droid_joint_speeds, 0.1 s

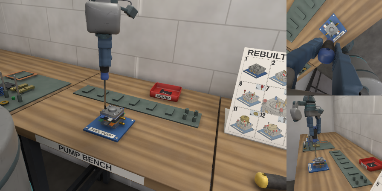R joints 22 10 129 1 41 -143, 389 -144 224, 0 1 -100, -87 -50 0, 31. Torso joints 291. Base. Camera -52 -417 372, 85 30 -43, 36 -93 7

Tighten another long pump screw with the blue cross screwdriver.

[-0.01, 0.04, 0.02, 0.00, -0.06, 0.00, 0.75, 0.000, 0.000, 0.000, 0.00]
